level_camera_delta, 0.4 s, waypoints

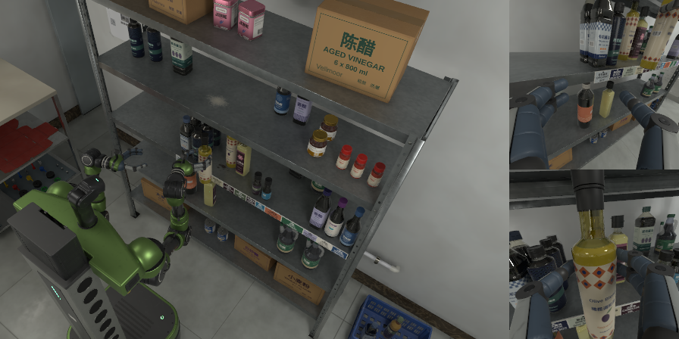R -128 1303 1247, 69 0 72, 72 0 -69, 51, tips 0 -33 144, 12 36 146, -12 36 147. L -442 1466 1353, 91 8 41, 41 0 -91, 74, tips 0 46 146, 12 -45 147, -12 -45 147. Base. Camera 2442, 6 74 67, 100 -8 0

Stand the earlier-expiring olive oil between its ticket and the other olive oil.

R504499504499517499485t500538484i500466490m500466490 L500500500500500500501t500500500i500500500m500500500 B500500500
